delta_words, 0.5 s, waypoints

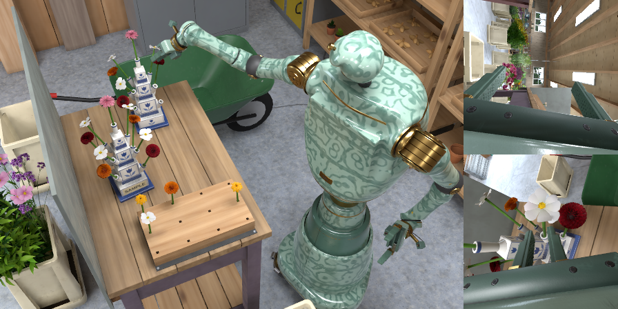R -337 1196 1580, -75 65 13, 53 47 71, 22. L 512 1547 890, -67 -17 -72, 4 -98 20, 110. Base. Camera 2330, -2 75 66, 100 3 0

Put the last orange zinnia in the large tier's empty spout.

R right 42 down 10 near 172 tipaway 14 ccw 17 tipright 4 L right 0 B500500500
